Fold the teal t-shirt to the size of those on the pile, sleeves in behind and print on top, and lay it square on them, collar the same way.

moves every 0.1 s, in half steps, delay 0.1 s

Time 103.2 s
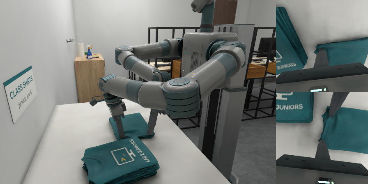C519 R511614444483598495469500595000e479530517 L479615439517598506470500595000e530542378

R497456523 L495452521
R492462538 L491458534496500501506
R490468544497500496508 L488466540494500501508
R489476548495500497500 L487474545494500501500
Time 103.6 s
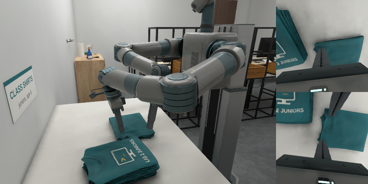C519 R510607447484598494469501595003e475526523 L478608443517598504469501595010e526539381

R488480552495500495504 L485478547494500501505
R488484556495500495500 L485484551494500501500
R487486561495500495505e472494569 L484486555494500501504
R487490563495500495500e475496573 L484488557492500501500
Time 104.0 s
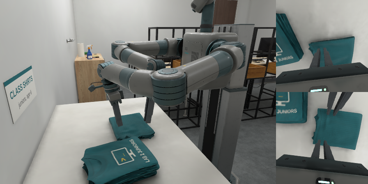C519 R508604457487599491469505595020e470524534 L475605451517599501469505595019e519537388

R486492565495500497505e475498577 L482488557492500503505
R486494567495500495500e478504580 L483490559492500503500
R484496567495500495505e480504584 L481492560494500501505
R484498567495500495500 L481496562494500501500
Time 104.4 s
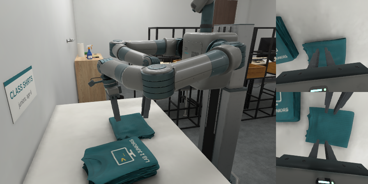C519 R505602468490599487469509595030e466524549 L471603461516599496469509595029e512535398

R484500567495500495505 L481500560492500501505
R486504565 L482502557
R487506563497500494504 L484504555492500503504
R489510558497500494500 L486506553494500503500
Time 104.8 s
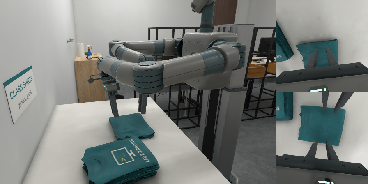C519 R501603480492598484469513594039e464526564 L467603471515598492469512594038e506535409

R488512556495500495503 L485508551494502503504
R490514552e501514573 L485512547494500501500
R491518548497500496503e504512564 L488518542494500501500
R490526542498500498500 L489526536
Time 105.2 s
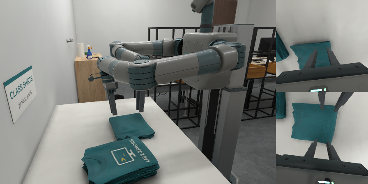C519 R499605490495598482470516594045e463528577 L464605480515598488469516594042e501536419

R493534535498500498500 L492532529496500503500
R497526523 L495526519
L500512510498500500503
hold
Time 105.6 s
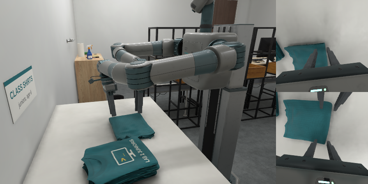C519 R497610495497598480470518594045e464532584 L462610485514598486469518593042e500538424

hold
R502500500
hold
hold
hold
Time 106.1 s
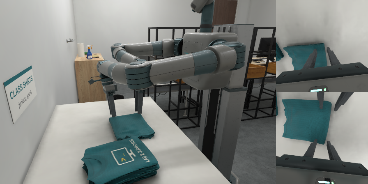C519 R497611495496598481470517594045e464532584 L463610485514598485469518593045e500538424

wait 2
R502498498 L502498498
R501498496
hold
L504498497
hold
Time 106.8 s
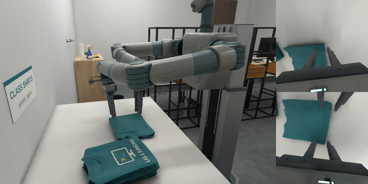C519 R497611495496598481470517594045e464532583 L463610485514598485469518593045e500538424

hold
hold
R500508500502500500500 L500508500504500501500
R496520501506500501500 L500520500507500503500
R496528501 L500528500
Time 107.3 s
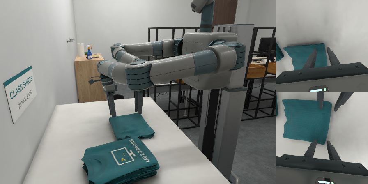C519 R497611495497598481470517594045e464533583 L463611485514598487469517594045e500539423

R500528500 L500528500
R502524502 L502524500
R502520502 L502520502
L502512500
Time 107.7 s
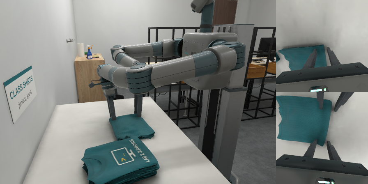C519 R497617495496599483470515594045e464536582 L462616485513598488469515594045e501542423

hold
hold
hold
R501500496498500500500 L504500497
R503502493496500499494 L503500493498500498493
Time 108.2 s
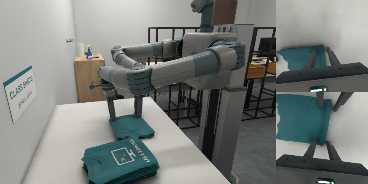C519 R497618495496598483470515594045e464537582 L462617485513598488469516594045e501542423

R503500491494500499500 L505500491494500499500
R503500493491500497494 L505498491491500497494
R505500493490500498500e503504520 L505498493490500498500
R505500493487500496493 L503500493489500496493
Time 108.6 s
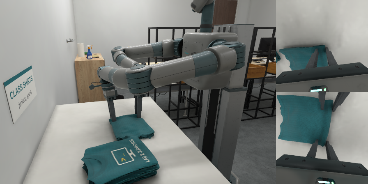C519 R497618494498598478470520593033e465538585 L463617484515598484469520593032e500542425

R505500491487500496500 L505500491487502496500
R505500491485500496494 L505500491485500496494
R504500489485500496500 L505498491483500496500e489486534
R505498491485500496500 L505500493485500494500e488482538
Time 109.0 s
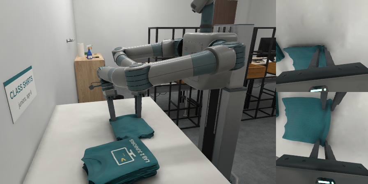C519 R497618493500595470471529591021e466540590 L463617482517595475470529591021e499540429

R503500493489500496500 L503500493489500496500
hold
hold
R503502495500500500493 L503500495500500500493
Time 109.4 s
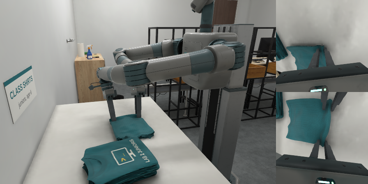C519 R497617492502594465471534590021e467542594 L463617482519594470471534589021e497538433

hold
R504502497498500500492
L502500500
R502502502500500500505
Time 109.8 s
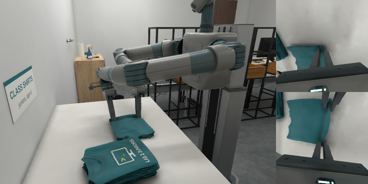C519 R498617492502593464471535589010e467542594 L463617481520593470471535589016e498538433

hold
R502500500502500502494 L502500500500500502493
hold
R502500500502500500494
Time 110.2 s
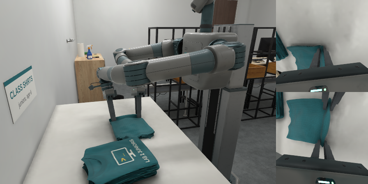C519 R498617492502593465471534589012e467542594 L463617481519593470471535589013e497538433

hold
R502500500500500500500
hold
hold
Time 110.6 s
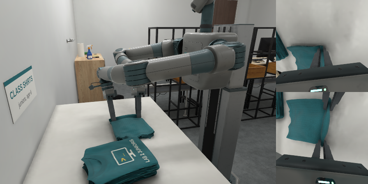C519 R498617492502593464471535589012e467542594 L463617481519593470471535589013e497538433

hold
R502502500502500500494 L502502500502500500490
R502502500502500500494
L502502500502500500494
L502502500500500500495
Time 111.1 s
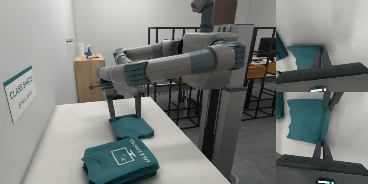C519 R498617492502593464471535589009e467542594 L463617482519593470471535589009e497538433

L502502500500500500495
L502502500500500500495
hold
hold
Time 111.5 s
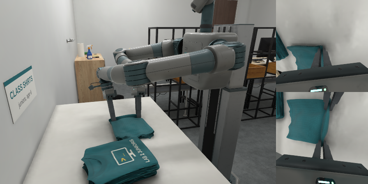C519 R498617492502593464471535589009e467542594 L463617482520593470471535589009e497538433

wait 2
R503492495504500501500 L503492495505502503500
R507484491507500503500 L505482491509502503500
R508474487509500503500 L506474485509500503500
R509468482509500503500 L507468483509500503500
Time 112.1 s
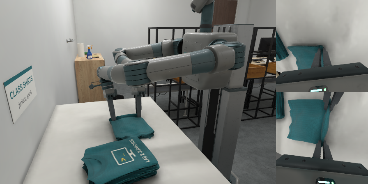C519 R498615491501594467471532590009e466540590 L464615480518594473471532590009e498537429

R509464480509500503500 L507462481507500503500
R509460480509500503500 L509458478509500503500
R511456476509500503500 L509454476509500503500
R510452472509500503500e492456445 L510454472509500503500
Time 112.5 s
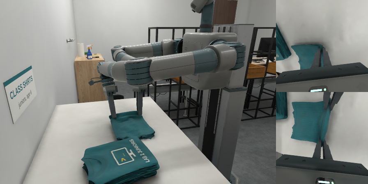C519 R499608487499596472471527592009e464534582 L465608477516596478470527592009e500533421

R512450470509500503500e493452442 L512450470509500503500
R513448468510500502500 L513448468510500502500
R513446466510500502500 L513444466510500502500
R514444461510500502500 L512444462510500502500
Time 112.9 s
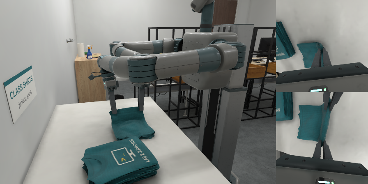C519 R501600481498597478470521593009e463525570 L467599471514598483470520593009e504528411

R514440459511500504500 L514440457510500502500
R516438457513500504500 L515440455510500502500
R517436455513498504500e513440423 L517438455512500502500
R517436453513498504500e515440427 L517436453513500504500
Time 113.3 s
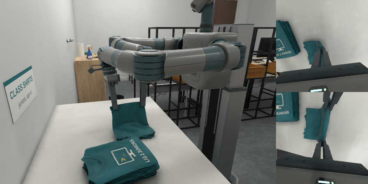C519 R504589474495599485470513594009e465515556 L469589463512599490470513594008e510523400

R517436453511500504500e519444428 L517436455513500504500
R515436455511500504500e522448432 L515434455511500504500
R516436459513500504500 L514434459510500502500
R514436459510500502500 L514434459510500502500
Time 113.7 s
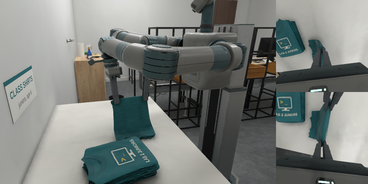C519 R506578465493599492469505595009e469505543 L472577455510600498469505595008e517519390

R513436464509500503500 L513436464510500502500
R512436470507500503500 L511436468
R513436476 L510438474e523456480
R509438480 L509438480e519444489
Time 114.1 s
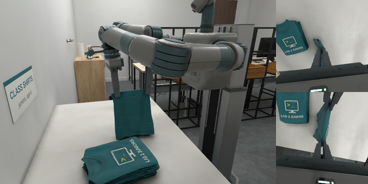C519 R509566459491600497469500595009e474497535 L474566449508600503469500595008e523514384

R507440483500500500500 L508438485500500500500e519442491
R506440487 L506440487
R505442491 L505442491e512452500
R504444497 L503444495e511448504
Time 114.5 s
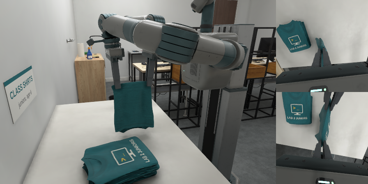C519 R509556456491600497469500595009e477490533 L475556446509600503470500595008e526504383

R502448502 L502448502e505454509
R503450504 L501450504
R502454502 L501454504
R502456502 L500456502e503466510
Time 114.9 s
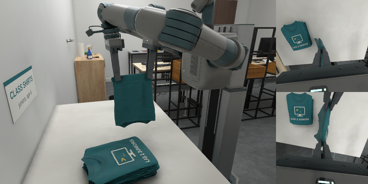C519 R510547456491600497469500595009e478486533 L475547445509600503469500595008e527496384

R502460502 L502460502e507462509
R503464504 L502462502e507462509
R503468504 L503466504e505474507
R501472504 L501472504
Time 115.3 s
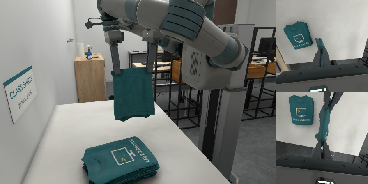C519 R510540456491600497469500595009e480482534 L475540445509600503469500595008e529490385

R500482502 L501482504
hold
L502496502
hold
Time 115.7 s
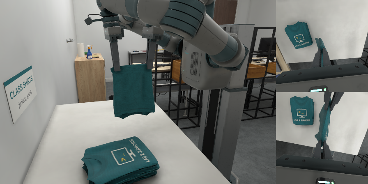C519 R509538456491600497469500595009e480481534 L475538446509600503469500595008e529488386

hold
hold
R503498504
R503498506 L501498506
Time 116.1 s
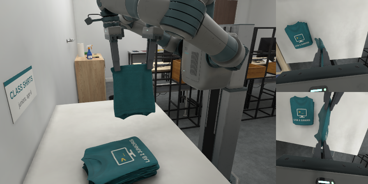C519 R510538456491600497469500595009e480481534 L475538445509600503469500595008e529488386

hold
hold
hold
R501498504
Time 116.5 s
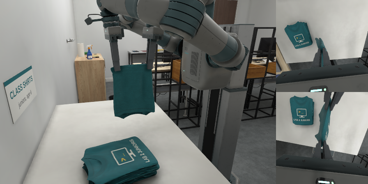C519 R510538456491600497469500595009e480481534 L475538446509600503469500595008e529488386

hold
hold
R503498504
hold
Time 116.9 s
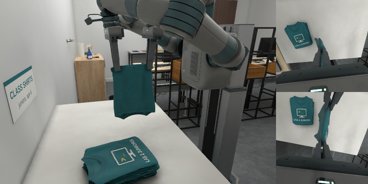C519 R509538456491600497469500595009e480481534 L475538446509600503469500595008e529488386

hold
hold
hold
hold
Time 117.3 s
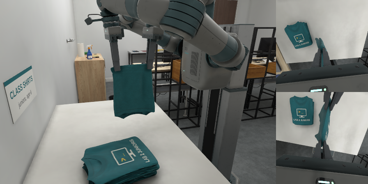C519 R510538456491600497469500595009e480481534 L475538446509600503469500595008e529488386

hold
hold
hold
hold
hold
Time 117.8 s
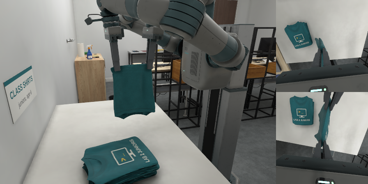C519 R510538456491600497469500595009e480481534 L475538446509600503469500595008e529488386

hold
B500500503
B501502514
B503505531
B505508546
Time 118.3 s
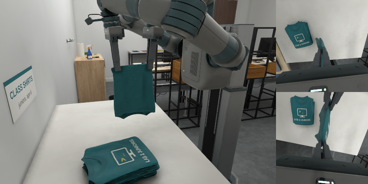C519 R511538453492600497466500594009e479481527 L477538442509600502467501594008e534488382

B506510557
B506512564
B506512566
B506511563
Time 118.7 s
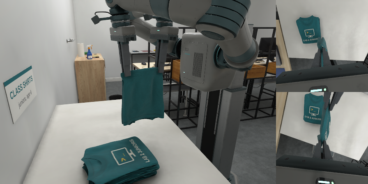C519 R523539432492600496450500587008e479481499 L492538415508600505450500587008e560488366

L501496506 B505509556
B504507545
B503505530
B501502513
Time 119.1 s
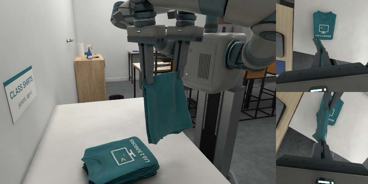C519 R537538416493600495437500578008e482481478 L509538394507600506437500578008e581488358

hold
hold
hold
hold
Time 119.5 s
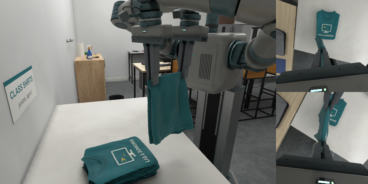C519 R538538416493600494436500577008e482481478 L510538394507600506437500577008e581488358

hold
hold
hold
hold
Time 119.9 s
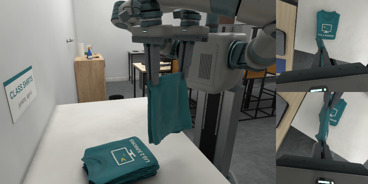C519 R538539416493600494436500577008e482481477 L510538393507600506437500577008e582488358

hold
hold
hold
hold
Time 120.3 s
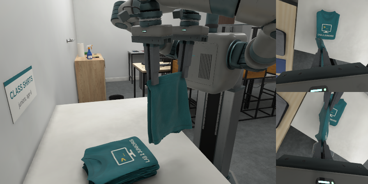C519 R538538416493600494436500577008e482481477 L510538393507600506437500577008e582488358

hold
hold
hold
hold
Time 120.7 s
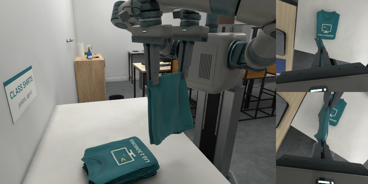C519 R538538416493600494436500577008e482481477 L510538393507600506437500577008e582488358

hold
hold
hold
hold
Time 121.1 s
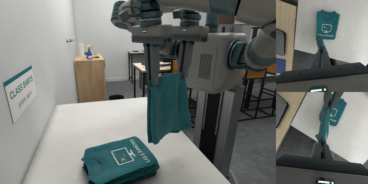C519 R538538416493600494436500577008e482481477 L510538393507600506437500577008e582488358

hold
hold
hold
R494498501500496500500 L496498499500496500500
